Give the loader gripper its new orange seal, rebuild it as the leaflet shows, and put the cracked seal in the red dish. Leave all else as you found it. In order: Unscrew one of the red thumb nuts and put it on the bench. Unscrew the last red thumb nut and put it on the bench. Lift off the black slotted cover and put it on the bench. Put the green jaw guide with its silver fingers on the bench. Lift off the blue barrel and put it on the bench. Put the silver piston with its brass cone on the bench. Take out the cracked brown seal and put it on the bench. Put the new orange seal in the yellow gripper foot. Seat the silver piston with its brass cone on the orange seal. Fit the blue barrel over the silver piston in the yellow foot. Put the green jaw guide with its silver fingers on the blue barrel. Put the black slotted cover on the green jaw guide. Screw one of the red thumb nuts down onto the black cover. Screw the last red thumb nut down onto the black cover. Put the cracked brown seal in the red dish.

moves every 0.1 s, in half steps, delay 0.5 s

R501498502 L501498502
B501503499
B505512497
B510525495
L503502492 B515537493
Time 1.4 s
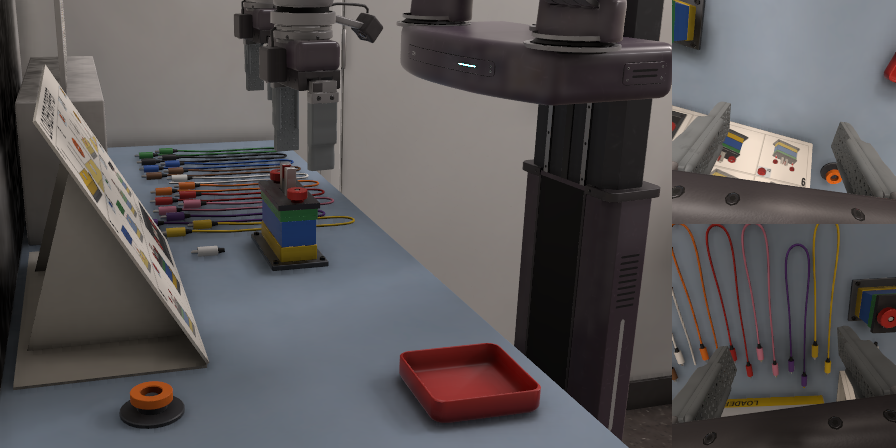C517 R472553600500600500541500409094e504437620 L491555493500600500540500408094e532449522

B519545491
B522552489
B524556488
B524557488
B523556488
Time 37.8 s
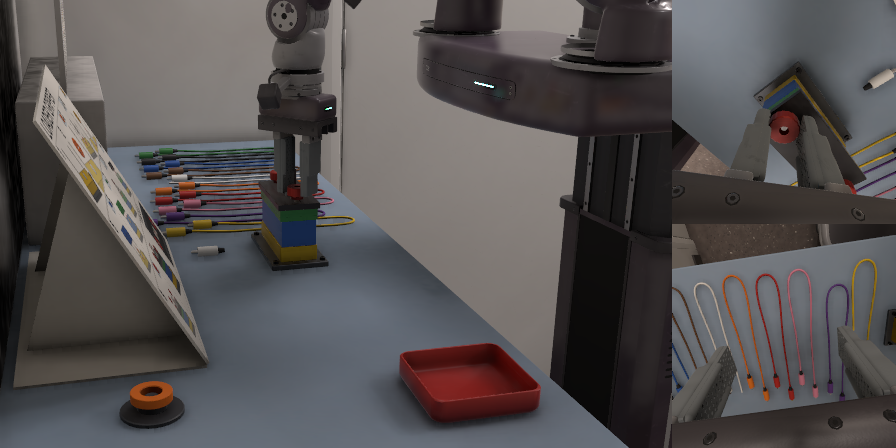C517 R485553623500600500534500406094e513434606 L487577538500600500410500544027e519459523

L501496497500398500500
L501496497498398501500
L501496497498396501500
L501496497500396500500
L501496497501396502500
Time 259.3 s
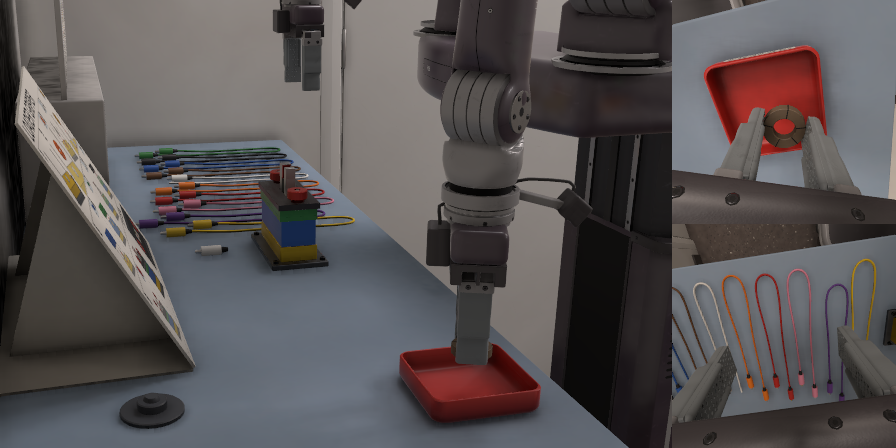C517 R485553623500600500534500406094e513434606 L533590442500600500488500401036e544465456

L490538503
L492546502
L496540502
L501530502
L503518501
L502508499498498501500
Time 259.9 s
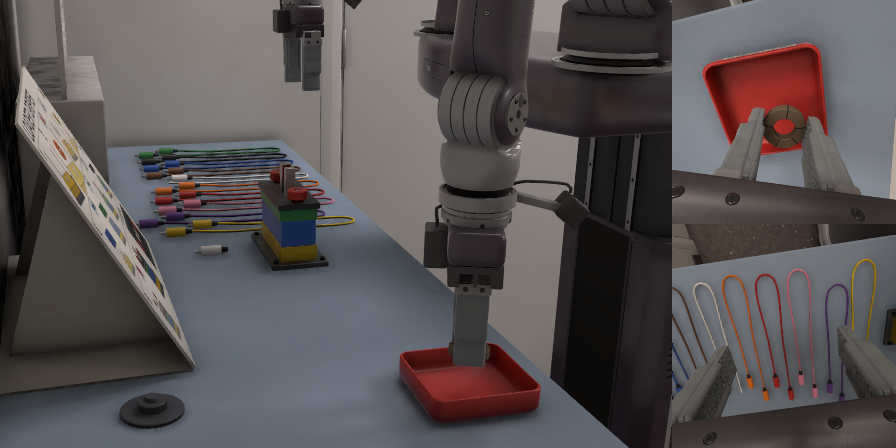C517 R485553623500600500534500406094e513434606 L532592443500600500488500401036e542466456

hold
hold
hold
L502500499
hold
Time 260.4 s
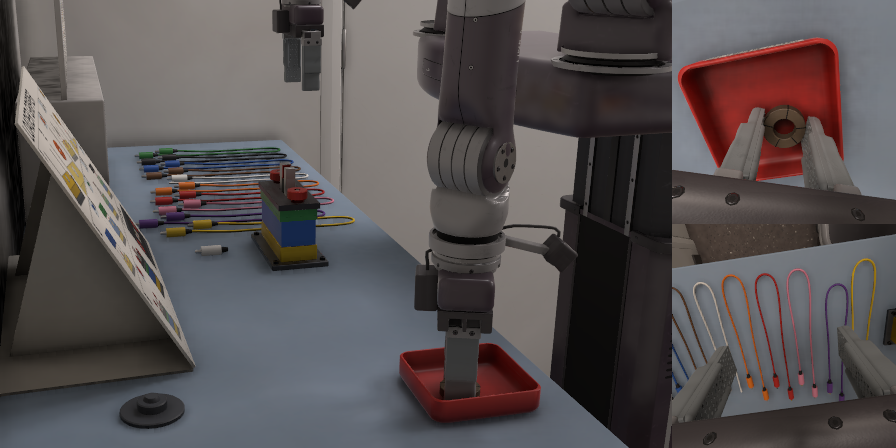C517 R485553623500600500534500406094e513434606 L531602443500600500488500401036e539475453

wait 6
L502500499500500500519
hold
L500500500
hold
L501494502e505496506
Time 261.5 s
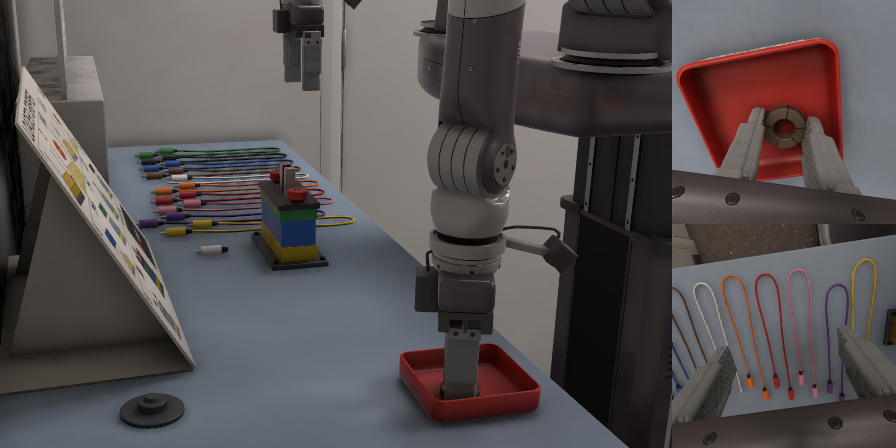C517 R485553623500600500534500406094e513434606 L531602443500600500489500401036e539475453

L503480501e514484513
L503462501e516470517
L503444501
L501430502500500500505
L501420502
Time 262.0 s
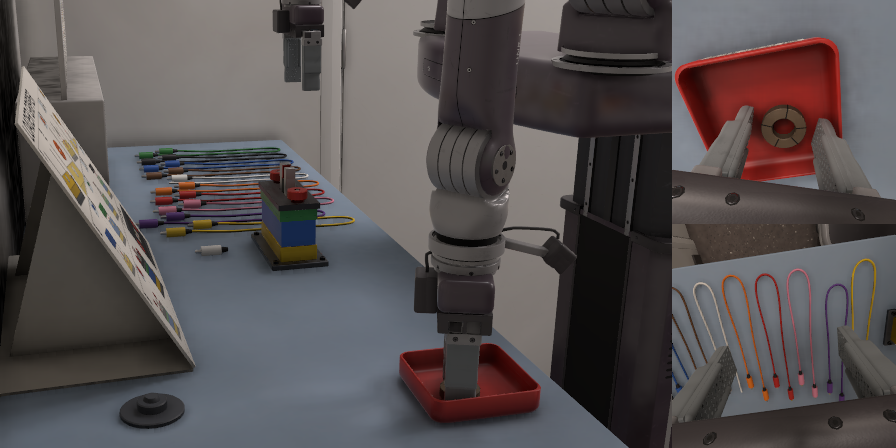C517 R485553623500600500534500406094e513434606 L530602443500600500489500401055e539475453

L502418499502500499507
L502416499
L502418499500500500503
L503438501
L503460501
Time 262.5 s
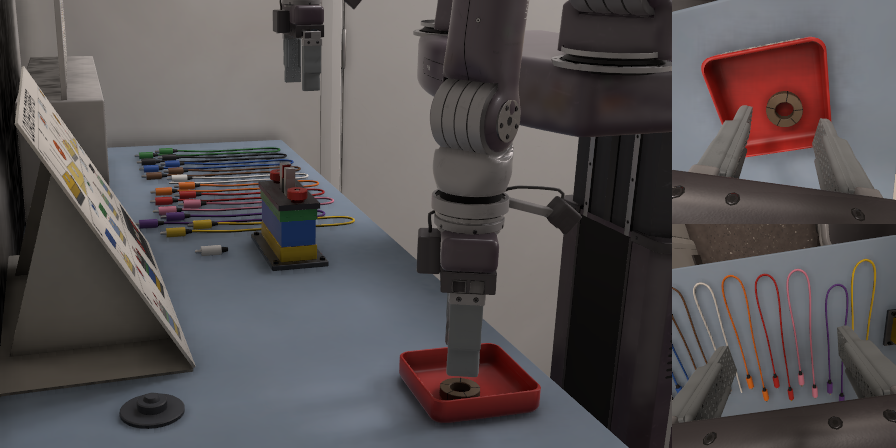C517 R485553623500600500534500406094e512434606 L531590443500600499489499401060e543465458

L502482499
hold
hold
L500498500
hold
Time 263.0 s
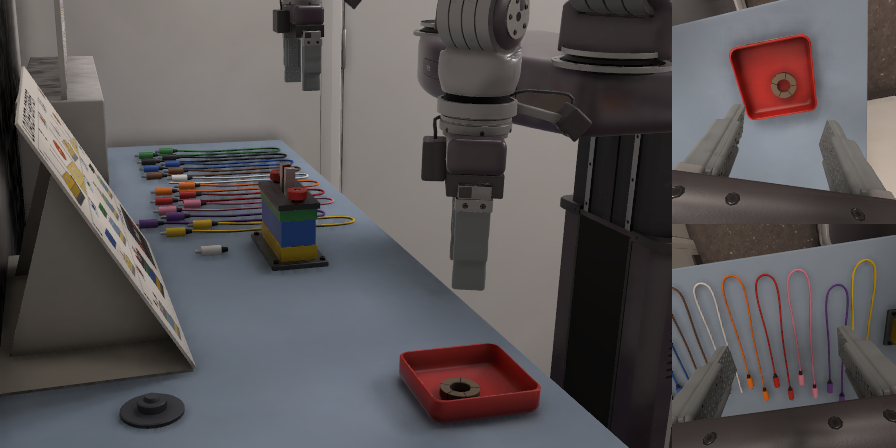C517 R485553623500600500534500406094e513434606 L531569443499600499489499401070e551449467

hold
hold
hold
hold
hold
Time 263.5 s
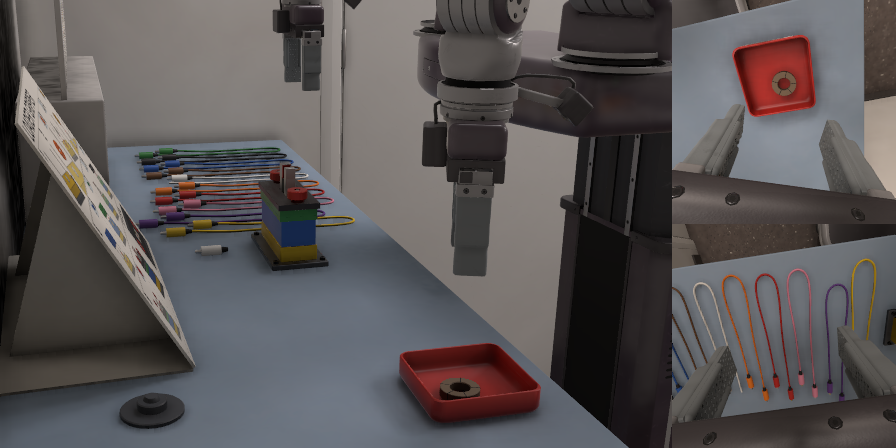C517 R485553623500600500534500406094e513434606 L531567443500600500489500401070e552447468

hold
hold
hold
hold
hold
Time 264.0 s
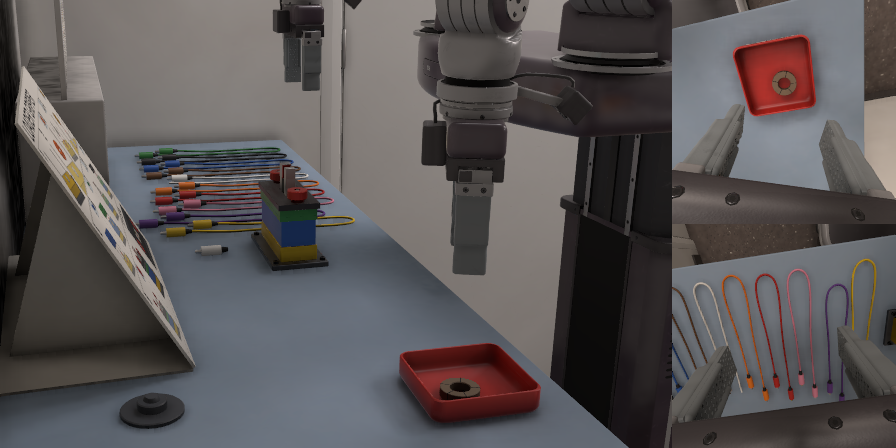C517 R485553623500600500534500406094e513434606 L531567443500600500489500401070e552447468

hold
hold
hold
hold
hold
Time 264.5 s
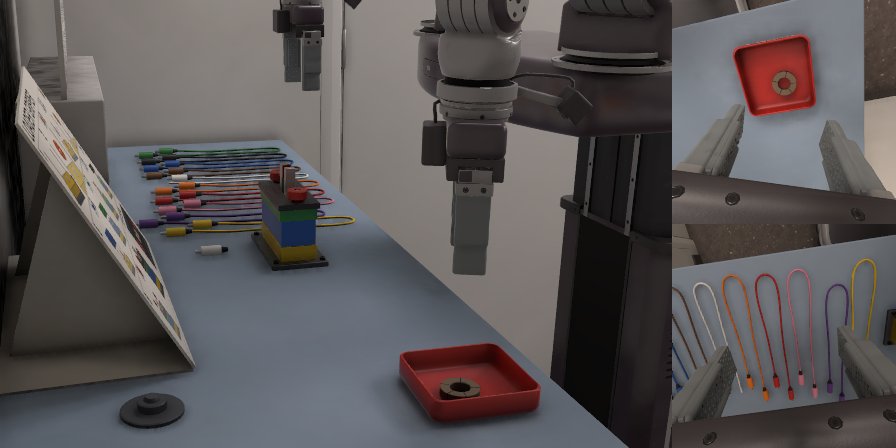C517 R485553623500600500534500406094e513434606 L531567443500600500489500401070e552447468

done
